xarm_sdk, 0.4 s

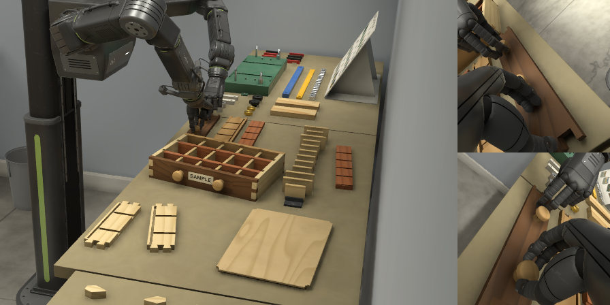R 381 -52 36, 0 0 -100, 14 99 0, 19, tips 14 25 104, 21 56 105, 4 56 105, -8 35 48, -18 35 43. L 379 121 25, 1 6 -100, 0 100 6, 39, tips 13 -13 105, 20 -65 105, 5 -65 105, -8 -34 55, -18 -32 50. Base. Camera 883 -1865 720, -20 91 -38, 97 23 4
right.set_servo_cartesian([381.4, -52.5, 36.3, -180.0, 0.0, 172.0])
right.set_gripper_position(196)
right.move_thumb(13.7, 24.6, 103.9)
right.move_index(20.5, 56.0, 104.8)
right.move_middle(4.5, 55.6, 104.6)
right.move_ring(-8.4, 34.5, 47.9)
right.move_little(-18.0, 34.6, 43.1)
left.set_servo_cartesian([378.6, 120.6, 25.3, 176.4, 0.3, 179.9])
left.set_gripper_position(414)
left.move_thumb(13.0, -13.3, 104.7)
left.move_index(19.6, -65.3, 105.2)
left.move_middle(5.5, -65.0, 105.2)
left.move_ring(-8.2, -34.1, 55.4)
left.move_little(-17.9, -32.4, 50.0)
base.move(0.0, 0.0, 0.0)

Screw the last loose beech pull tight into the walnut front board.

right.set_servo_cartesian([380.7, -52.7, 36.3, -180.1, -0.2, 156.9])
right.set_gripper_position(39)
right.move_thumb(16.1, 53.1, 91.4)
right.move_index(17.5, 40.4, 99.8)
right.move_middle(4.4, 42.1, 98.6)
right.move_ring(-8.9, 34.9, 47.5)
right.move_little(-17.5, 33.9, 43.5)
left.set_servo_cartesian([378.9, 121.8, 19.0, 175.3, 0.1, 179.9])
left.set_gripper_position(420)
left.move_thumb(12.9, -13.4, 104.7)
left.move_index(20.5, -65.9, 106.2)
left.move_middle(5.6, -66.1, 106.3)
left.move_ring(-8.2, -34.1, 55.0)
left.move_little(-17.7, -32.4, 50.0)
base.move(0.1, 0.0, 0.0)
